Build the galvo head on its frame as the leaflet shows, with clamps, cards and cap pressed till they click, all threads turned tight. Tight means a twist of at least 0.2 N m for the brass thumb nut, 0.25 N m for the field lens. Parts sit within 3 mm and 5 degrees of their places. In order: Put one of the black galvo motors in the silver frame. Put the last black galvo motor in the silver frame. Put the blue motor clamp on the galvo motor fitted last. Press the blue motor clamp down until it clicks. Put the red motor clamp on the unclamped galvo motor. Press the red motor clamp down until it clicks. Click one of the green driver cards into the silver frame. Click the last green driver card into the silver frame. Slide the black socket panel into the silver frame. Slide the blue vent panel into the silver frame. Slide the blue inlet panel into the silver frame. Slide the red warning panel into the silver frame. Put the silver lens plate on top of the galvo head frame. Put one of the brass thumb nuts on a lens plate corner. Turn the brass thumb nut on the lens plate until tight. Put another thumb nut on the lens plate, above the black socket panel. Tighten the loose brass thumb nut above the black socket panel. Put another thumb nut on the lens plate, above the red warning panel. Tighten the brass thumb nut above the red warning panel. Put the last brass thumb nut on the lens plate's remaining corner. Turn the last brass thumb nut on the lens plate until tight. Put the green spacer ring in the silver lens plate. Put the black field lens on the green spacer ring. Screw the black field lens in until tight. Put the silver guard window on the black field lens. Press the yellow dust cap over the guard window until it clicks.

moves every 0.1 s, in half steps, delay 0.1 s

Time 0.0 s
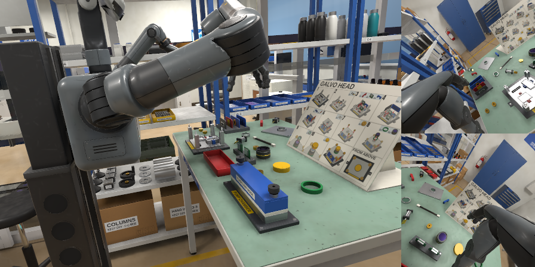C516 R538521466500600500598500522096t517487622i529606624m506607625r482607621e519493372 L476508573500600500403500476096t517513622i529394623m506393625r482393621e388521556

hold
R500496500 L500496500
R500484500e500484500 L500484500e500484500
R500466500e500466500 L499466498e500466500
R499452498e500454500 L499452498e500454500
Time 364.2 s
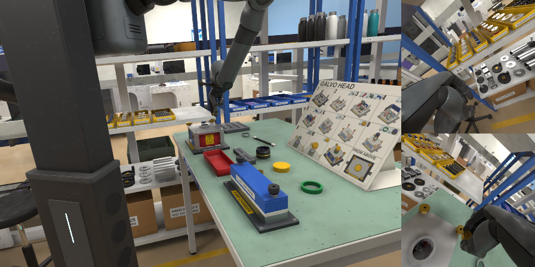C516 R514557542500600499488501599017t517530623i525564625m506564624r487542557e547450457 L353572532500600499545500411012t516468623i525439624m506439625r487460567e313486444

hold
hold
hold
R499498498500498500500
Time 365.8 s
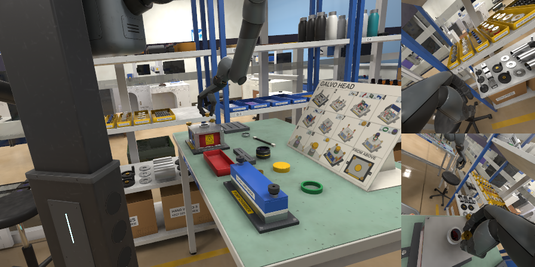C516 R505554528500600501410500543017t517530623i525564625m506564624r487542557e546446461 L352572531500600500545500411012t516468623i525439624m506439625r487460567e313486443

R482500474500442500500t501515496i499491497r500501500
R483500472500442500500
R481500472498440501500
R483500474498442501500
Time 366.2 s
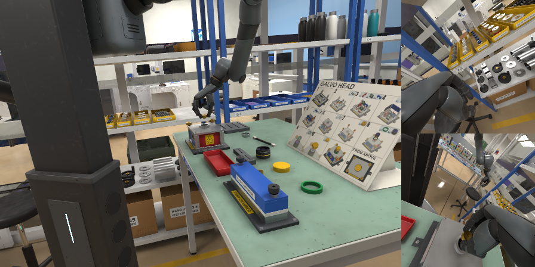C516 R501554522500600501400500500017t516530623i525563625m506564624r486542557e543446467 L352572531500600500545500411012t516468623i525439624m506439625r487460567e313486443

R482500474500442500500t503517495
R482498474500442500500
R481500472500440500500
R483500472500442500500
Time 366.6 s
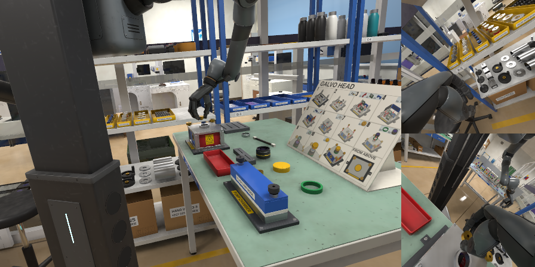C516 R497555516500600500409500458017t516530623i525563624m506563624r486543557e540446474 L352572531500600500545500411012t516468623i525439624m506439625r487460567e313486443

R483500472498442501500
R482498474498442501500
R482498474500440500500t502515496i499493498m500493498
R482502474500444500500t502513497m500494498
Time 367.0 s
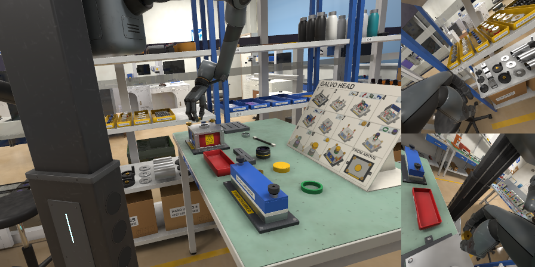C516 R494555511500600500436500423017t517530623i525563624m506563624r486543557e535445480 L352572531500600500545500411012t516468623i525439624m506439625r487460567e313486443

R484514476500450500500t502512497i500494498
R488524481500462500500t502514496i500493498m500493497e483522518
R493518490498478501500t502512497i500494498m500495498e492520507
R499508496e498510501
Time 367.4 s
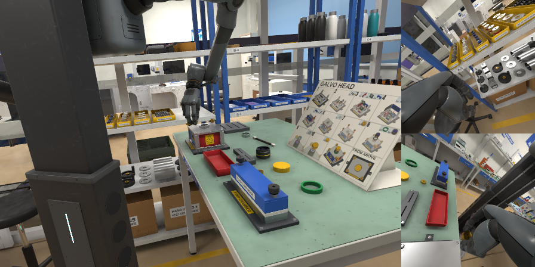C516 R490557506500600500469500405017t517529624i525563624m506563625r486543557e530446486 L352572531500600500545500411012t516468623i525439624m506439625r487460567e313486443

hold
Rt501512497
R500500500
R501510502502502499500
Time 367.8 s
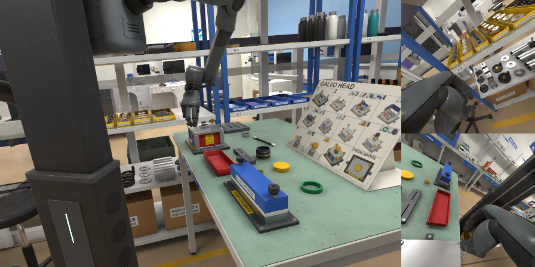C516 R490558505500600500472500404017t517529624i525563624m506563625r486543557e530448486 L352572531500600500545500411012t516468623i525439624m506439625r487460567e313486443

R502520506
R502526506
R502526506502500499500
R501522502
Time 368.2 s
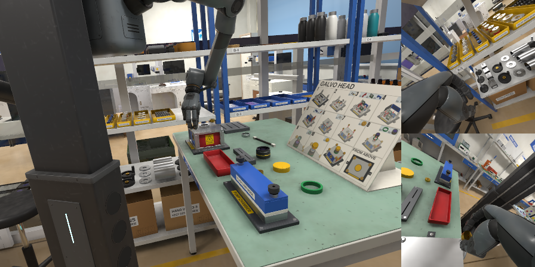C516 R490562506500600500471500404017t517529624i525563624m506563625r486543557e529451486 L352572531500600500545500411012t516468623i525439624m506439625r487460567e313486443

R498516501
R500508500
Rt501514496i500493498m500494498
Rt502515496
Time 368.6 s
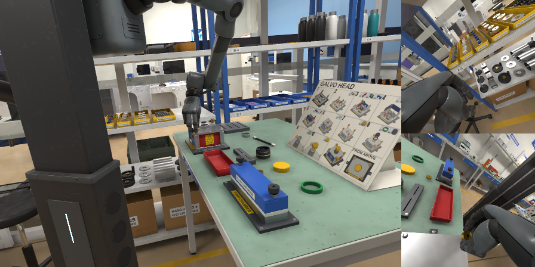C516 R491565507500600501471501404017t517529624i525563624m506563624r486543557e528453487 L352572531500600500545500411012t516468623i525439624m506439625r487460567e313486443

Rt502517495i499492498m500493497
R497502499500504500500
R499502498500520500500
R499502498500542500500
R497502499501572502500
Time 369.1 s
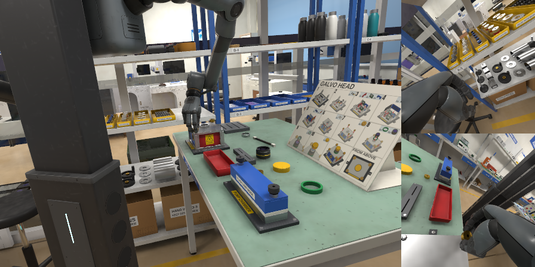C516 R491565507501600501465501406017t517529624i525563624m506563624r486543557e529453486 L352572531500600500545500411012t516468623i525439624m506439625r487460567e313486443

R497502499501598502500
R497502499500612500500
R497502499500616500500
R497502499501618502500e547496410
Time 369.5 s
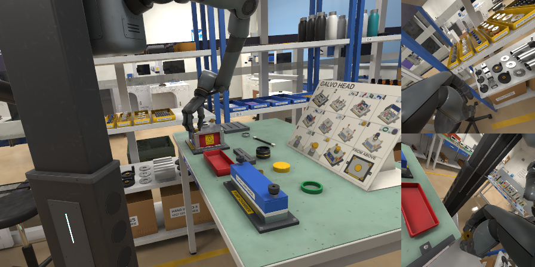C516 R491566506501600501416501447017t517529624i525563624m506563624r486543557e539454473 L353571531500600500545500411012t516468623i525439624m506439625r487460567e313486444

R498502501503618501500
R498502501502616499500
R498502501500618500500
R498502501501618502500
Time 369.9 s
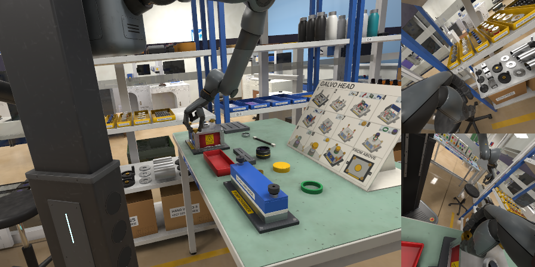C516 R491566506501600501404501529017t516529624i525562624m506563624r486543557e548453454 L352571531500600500545500411012t516468623i525439624m506439625r487460567e313486444

R498502501500618500500
R500502500500618500500e498554425
R500502500502618499500
R501502502502618499500
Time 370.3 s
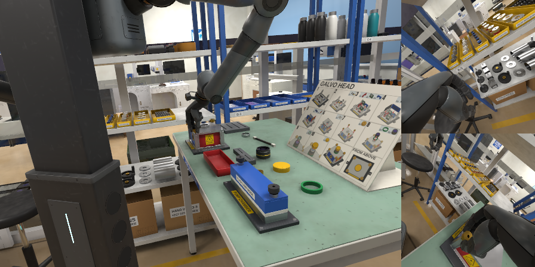C516 R490566506501600499459501591017t516529624i525562624m506563624r486543557e550461437 L352571531500600500545500411012t516468623i525439624m506439625r487460567e313486443

R501502502500616500500e472582498
R500502500499618498500
R500502500499618498500e451598524
R500502500499618498500
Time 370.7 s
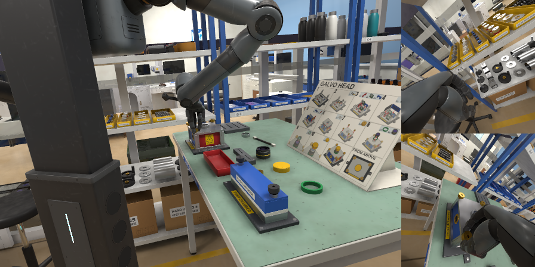C516 R490566506500600500532500595017t516529624i525562624m506563624r486543557e544478435 L352571531500600500545500411012t516468623i525439624m506439625r487460567e313486443

R500502500499610498500e432592525
R499502498499586498500
R499502498499560498500
R499502498499530498500
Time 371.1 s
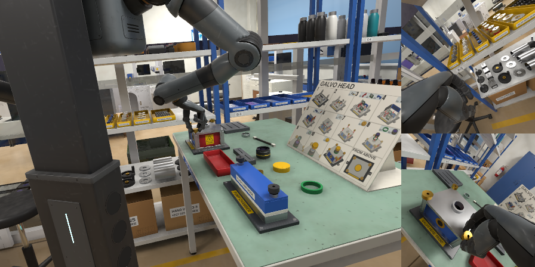C516 R490566506500600500593500536017t516530623i525562624m506563624r486543557e532496439 L352572531500600500545500411012t516468623i525439624m506439625r487460567e313486443

R499500498500512500500
hold
hold
R499502498500496500500t502513496i500494498m500494498
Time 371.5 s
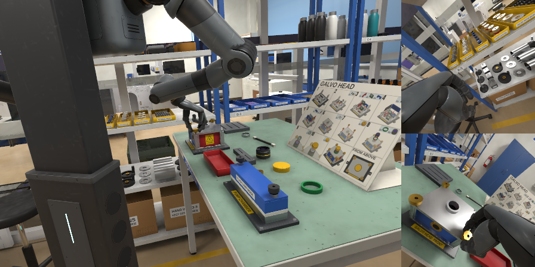C516 R490566506500600500597500523017t516530623i525562624m506563624r486543557e529499439 L352572531500600500545500411012t516468623i525439624m506439625r487460567e313486443

R499502498500494500500t501504499i500498499m500498499
R499500498500492500500t500499500i500501500m500501500
R499500498498490501500t500499500i500501500m500501500
R499500498498478501500t499498500i500501500m500502500e519480500
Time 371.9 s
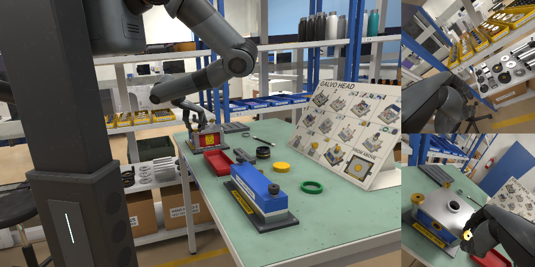C516 R490566506500600500596500526019t517529624i525564624m506564624r486543557e530498439 L352572531500600500545500411012t516468623i525439624m506439625r487460567e313486443

R499500498500458500500t499498500i500502500m500502500
R502500499502428499500t499497500i500502500m500503500
R502498499500404500500i500502500m500502500e562418483
R502498499501390502500t500498500m500501500
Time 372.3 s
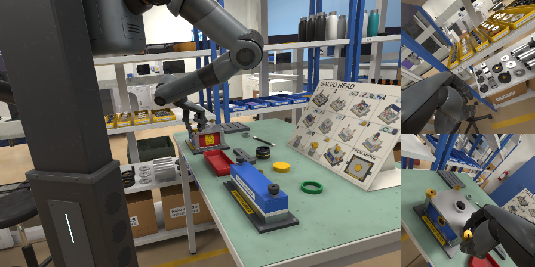C516 R490566506501600500584500555024t516526624i525567625m506567624r486543557e536491438 L352572531500600500545500411012t516468623i525439624m506439625r487460567e313486443

R500498500501386502500i500501500r500499504
R499498498501384502500t501500500r500499505e541404485
R500498500501386502500r500499505
R502498499501386502500m500501500r500499505
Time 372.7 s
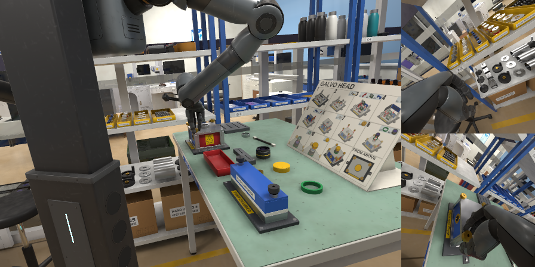C516 R490566506502600500516500599026t516525624i525568625m506568624r487542560e547472434 L352571531500600500545500411012t516468623i525439624m506439625r487460567e313486443

R502500499499384503500r500499505
R503498501499384503500r500499504
R503496503501384502500
R502496506501386502500e488460598
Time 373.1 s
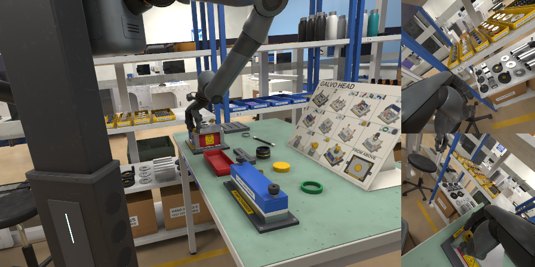C516 R490566505502600500436501577027t517525624i525568625m506569624r487540566e550458440 L352571531500600500545500411012t516468623i525439624m506439625r487460567e313486443

R504498505500384500500
R504500501497384499500
R503498501497384499500
R501498502497386499500
